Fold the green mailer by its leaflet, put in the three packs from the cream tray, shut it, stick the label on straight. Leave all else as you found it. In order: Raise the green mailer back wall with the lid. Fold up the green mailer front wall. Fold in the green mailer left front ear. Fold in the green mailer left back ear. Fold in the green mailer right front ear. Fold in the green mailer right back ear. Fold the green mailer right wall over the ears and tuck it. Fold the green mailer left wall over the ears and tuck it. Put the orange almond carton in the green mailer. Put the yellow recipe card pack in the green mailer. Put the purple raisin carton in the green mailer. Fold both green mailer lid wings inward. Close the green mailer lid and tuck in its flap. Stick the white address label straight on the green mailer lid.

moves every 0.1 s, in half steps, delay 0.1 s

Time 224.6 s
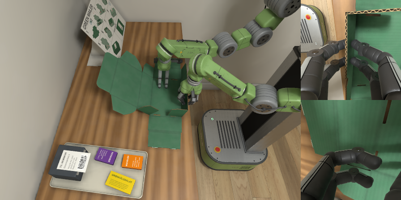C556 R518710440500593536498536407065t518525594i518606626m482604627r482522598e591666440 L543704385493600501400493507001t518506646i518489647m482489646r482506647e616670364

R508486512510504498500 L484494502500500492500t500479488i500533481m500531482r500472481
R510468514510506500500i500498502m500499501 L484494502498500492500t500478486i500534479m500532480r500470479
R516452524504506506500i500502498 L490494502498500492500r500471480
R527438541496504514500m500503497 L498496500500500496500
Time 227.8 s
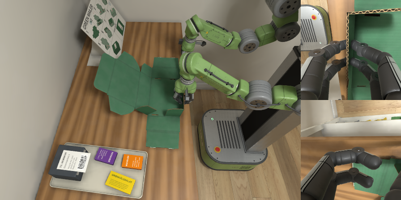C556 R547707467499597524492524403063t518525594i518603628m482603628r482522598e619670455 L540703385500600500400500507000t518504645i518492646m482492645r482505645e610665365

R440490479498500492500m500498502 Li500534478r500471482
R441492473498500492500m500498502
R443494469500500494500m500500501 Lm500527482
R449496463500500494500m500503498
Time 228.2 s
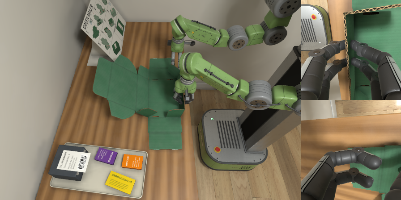C556 R535706463506597524494524403063t518525594i518603628m482600631r482522598e603664453 L540703385500600500400500506000t519504645i518492646m482494645r482506645e610666365

R457496457500500494500m500506495
R475496448502500494500
R495496442506500496500
R515496442506498498500i500503497m500503496
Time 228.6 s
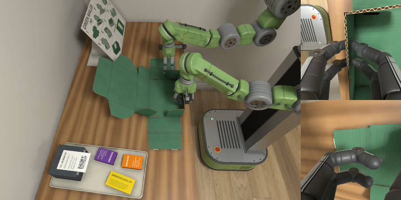C556 R527706453512596525495526404060t518525594i518601630m482604628r482522598e595660448 L540703385500600500400500506000t519504645i518492646m482493645r482506645e610666365

R529496445506498500500i500506495m500502498
R533498459504500500500i500508492
R528500475502500500500
R516500490m500501499
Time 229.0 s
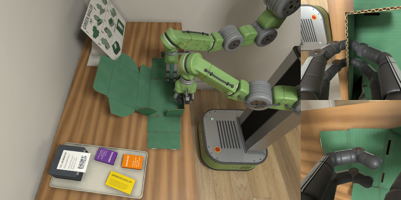C556 R532705443512595529496530405065t518525594i518606626m482605627r482522598e599659444 L540703384500600500400500507000t519504645i518492646m482493645r482506645e610665365

Ri500501500
Ri500498502
Ri500494505
Ri500491508
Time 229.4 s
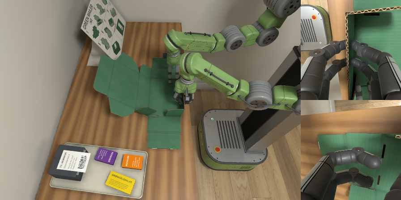C556 R533705442512595529496530405065t518525594i518606626m482605627r482522598e599659444 L540703385500600500400500507000t519504645i518492646m482493645r482506645e610665365

R500498502i500500501
R490498512i500505495
R479500526498500500500i500505496
R473500547494500500500i500505495
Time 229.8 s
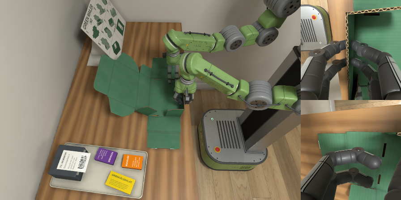C556 R532705444512595529496530405060t518525594i518600631m482605627r482522598e597659445 L540703385500600500400500507000t519505645i518492646m482493645r482505645e610665365

R477500564492500502500
R494502576492500508500i500504495
R508504580492500512500i500501498
R502508588488500512500i500500501 Lt500479488i500534477m500529481
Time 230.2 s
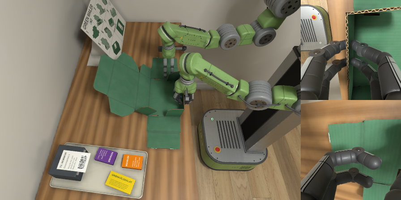C556 R528706457509597524495524403063t518525594i518604627m482605627r482522598e598664452 L540703385500600500400500507000t519504645i518492646m482493645r482505645e610665365

R480512592486502512500
R452514585488502512500
R431512567492500512500
R411506544496498514500
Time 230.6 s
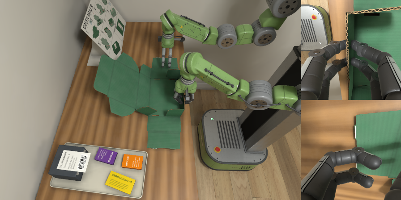C556 R521709475501599515492515401063t518525594i518604628m482605627r482522598e593668461 L540703385500600500400500507000t519505645i518492646m482493645r482505645e610665365

R404500524500500514500
R436496509
R478496498
R500496496
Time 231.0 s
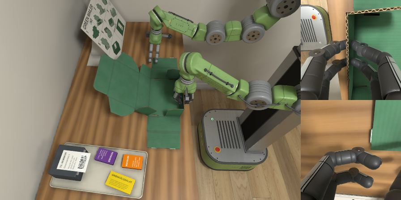C556 R505710481495599514491513401063t518525594i518604628m482605627r482522598e583665463 L540703385500600500400500507000t519505645i518492646m482493645r482505645e610665365

Re512460496 L504498500
hold
Re510458498
R502500498
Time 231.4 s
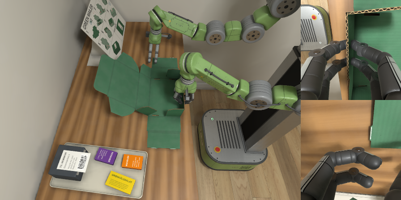C556 R506709480494599514491514401063t518525594i518604628m482605627r482522598e584665463 L540703385500600500400500507000t519505645i518492646m482493645r482505645e610665365

R502500498
hold
hold
R458498503500500506500
R418498504500500512500
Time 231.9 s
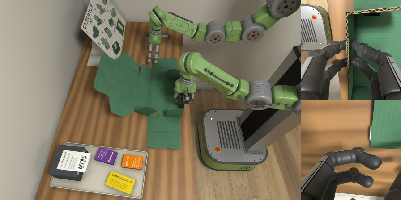C556 R505710480494599514491514401063t518525594i518604628m482605627r482522598e582665463 L540703385500600500400500507000t519505645i518492646m482493645r482506645e610665365

R420506492500500512500
R448518477
R483524464
R509520458502498504500
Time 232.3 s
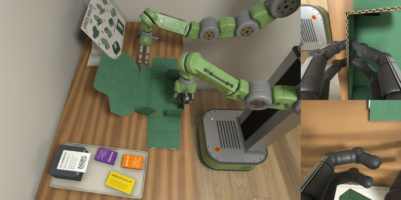C556 R490712478489598514490513401063t518525594i518604628m482605627r482522598e574661461 L540703385500600500400500507000t519505645i518492646m482493645r482505645e610665365

R527498465
R536474477504500502500
R540460479506502500500i500502497 Li500535476m500529482r500471483
R542456477508502498500
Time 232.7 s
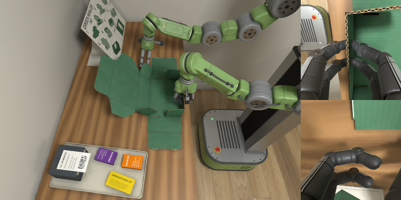C556 R495711472487598517490515402061t518525594i518602630m482605627r482522598e580665458 L540703385500600500400500507000t519504645i518492646m482493645r482506645e610665365

R541458471508500498500i500502497
R543464465506500498500i500504496
R547472459506502498500i500504497
R545480455506502498500i500501500
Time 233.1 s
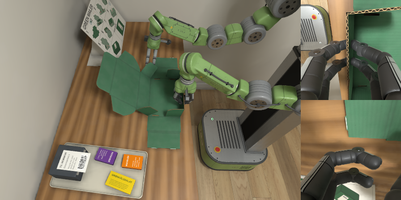C556 R504703465487597522490520403061t518525594i518602629m482605627r482522598e586667454 L540703385500600500400500507000t519505645i518492646m482493645r482505645e610665365

R535486449508502498500i500498503
R521492446508502498500
R503500442506500498500i500500501m500501499
R487508442506500498500i500501499m500504496
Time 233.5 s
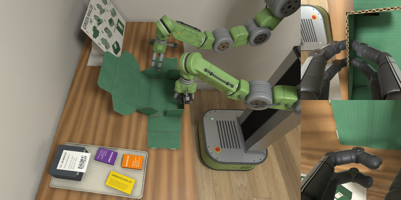C556 R510701455488596527489526404061t518525594i518601630m482604628r482522598e589667448 L540703385500600500400500507000t519505645i518492646m482493645r482506645e610665365

R475518450506500500500i500503497
R473524459506500500500i500504496
R481518474m500502498
R492510488i500504496
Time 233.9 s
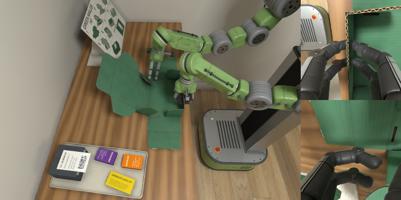C556 R505705445489594531489530405061t518525594i518602630m482607625r482522598e584665442 L540703385500600500400500507000t519504645i518492646m482493645r482506645e610665365

R498504498
hold
hold
hold
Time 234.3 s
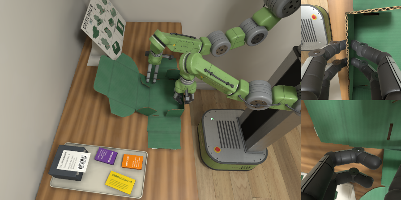C556 R504706444489594531489530405062t518525594i518603629m482607624r482522598e584665442 L540703385500600500400500507000t519504645i518492646m482493645r482506645e610665365

R504496502
R508492508
R520482522498500500500
R529472539494500500500
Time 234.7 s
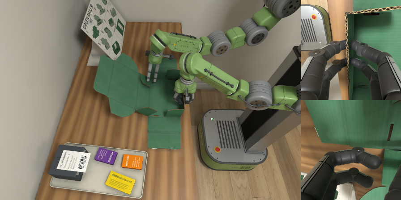C556 R505705445489594531489530405063t518525594i518603628m482608624r482522598e585666443 L540703385500600500400500507000t519504645i518492646m482493645r482506645e610665365

R529476557492500500500
R519484572492500500500
R510492584488500498500m500499501
R502492590486498496500m500498502
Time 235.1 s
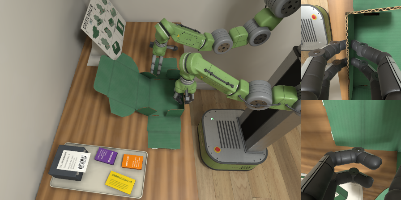C556 R510701458488596525489524403063t518525594i518604628m482608624r482522598e589667452 L540703385500600500400500507000t519505645i518492646m482493645r482506645e610666365

R502492578486498496500m500497503
R507490560488498496500m500497503
R509492534492500498500
hold
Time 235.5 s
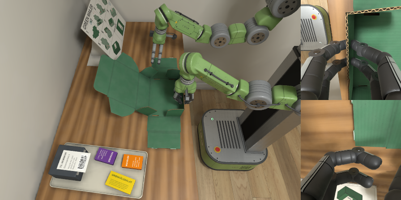C556 R510699473491598515491514401063t518525594i518604628m482605627r482522598e588665459 L540703385500600500400500507000t519505645i518492646m482493645r482506645e610665365

hold
hold
R510498518504500500500
R521498542508498502500
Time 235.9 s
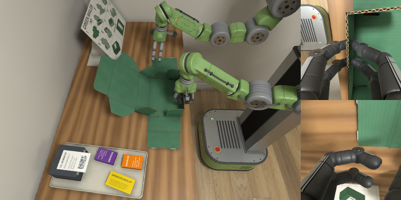C556 R511699473491599515491514401063t518525594i518604628m482604628r482522598e589666460 L540703385500600500400500507000t519505645i518492646m482493645r482506645e610665365

R535498569510498504500
R544498587514498504500
R546500591514498502500e534514521 L502494496506500500500
R540508583514498502500e532516519 L502490492510500500500i501535475r501472483
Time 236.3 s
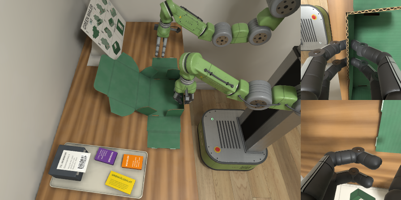C556 R518699489488597522492521403063t518525594i518604628m482604628r482522598e596669464 L540703385500600500400500507000t519505645i518492646m482493645r482506645e610665365

R527530557510498500500e526522511 L502490488512500500500
R515546532 L502490488514500500500
R506546514502500500500 L500488488514500500500
R502534506 L500490490514500500500
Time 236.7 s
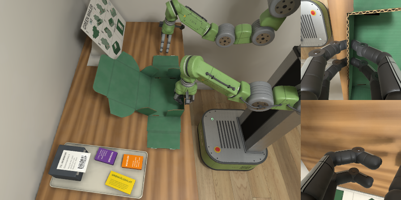C556 R522706500488596527493526404063t518525594i518604628m482604628r482522598e600674466 L540700383500600509400499507000t519505645i518492646m482493645r482505645e611665363

R502520502 L502490490514500500500
R502506496 L502490490514500500500
R500502476496498500500 L502492492
R499506454490498500500
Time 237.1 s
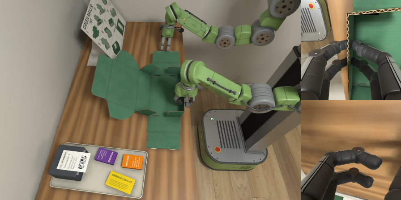C556 R522710500488595527493526404063t518525594i518604628m482604628r482522598e601676466 L540699381500598518400499507000t519505645i518492646m482493645r482505645e611665361

R499508442488498500500 L502500498502500500500
R499508442488498500500
R499508442488498500500
R499508444488498500500
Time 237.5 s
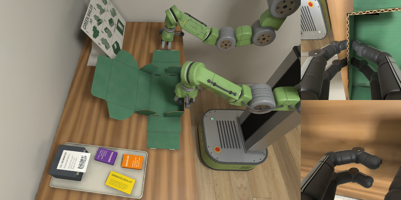C556 R522712488487597519495518402063t518525594i518604628m482604628r482522598e602676463 L540698381500598519400499507000t519505645i518492646m482493645r482506645e611666361

R499494454488500502500m500501498 L504502504498500500500
R499480466490500502500m500502497 L504506506492500500500
R499472472492498500500m500501498 L502506508490500500500
R499472472492498500500 L502506510490500500500
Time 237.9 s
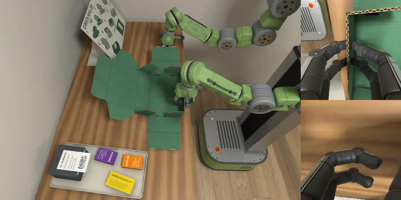C556 R521710479486598512495511401063t518525594i518604628m482603628r482522598e601675462 L540699382500599515400499506000t519505645i518492646m482493645r482505645e611666362

R499472470490498500500m500503498 L502506508490502500500
R499474468490498500500m500500501 L502508508490502500500
R499474466488498500500m500497503 L502508508490500500500
R499476464488498500500m500497503 L502508508488500500500
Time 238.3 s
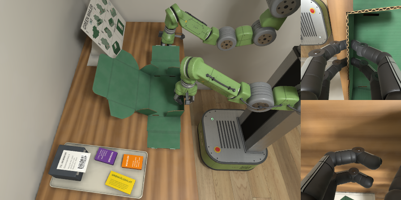C556 R520705472486599505496504400063t518525594i518604628m482603628r482522598e600673461 L540701383500600508400499507000t519505645i518492646m482493645r482506645e611666364

R499482462488498500500 L502506506488500500500
R499488458488498500500i500503497m500505495 L502506506490500500500t499479487i501535475m501528482r501473484
R499490458486498500500m500508492 L502504504492502500500
R499490460486500500500m500506494
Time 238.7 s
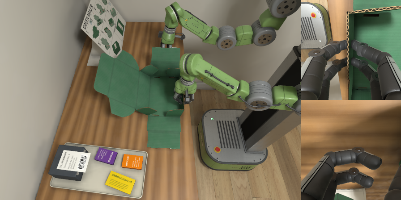C556 R520702464486599496498496400062t518525594i518603629m482601630r482522598e599672460 L540703385500600502400500506000t518505645i518492646m482493645r482506645e610666365

R501492474i500504495m500505495
Rm500504496
R502498498i500503496m500504496
R502500500i500504495m500503497
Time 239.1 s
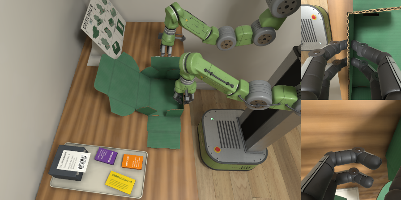C556 R520701460486599492498491400064t518525594i518604627m482605627r482522598e599671459 L540703385500600500400500507000t518505645i518492646m482493645r482506645e610666365

R502500500i500503496m500501499 L502498500500500500500
R502500504i500503497m500498502
R502500522504500500500m500496504
R505500546508500500500i500502497m500496504 L502500500
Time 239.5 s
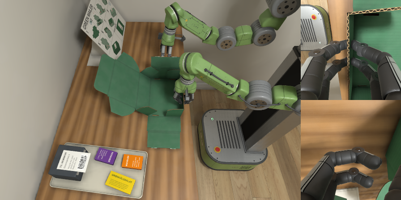C556 R520701460486599492498491400063t518525594i518604628m482604627r482522598e599671460 L540703385500600500400500507000t518505645i518492646m482493645r482506645e610665365

R508502576514502500500i500501499m500496504
R508500600518502500500i500504495m500500501
R508494606522502500500i500504495m500502498
R508480600524504500500i500504496
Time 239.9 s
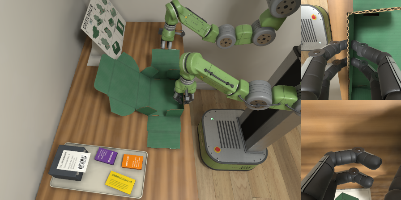C556 R521702478486599502497502400063t518525594i518604628m482602630r482522598e599670464 L540703385500600500400500507000t518505645i518492646m482493645r482506645e610666365

R506452580520504500500i500503497m500504496
R505426556512502500500i500502498
R503424536i500499501
R502438522i500497503m500504496
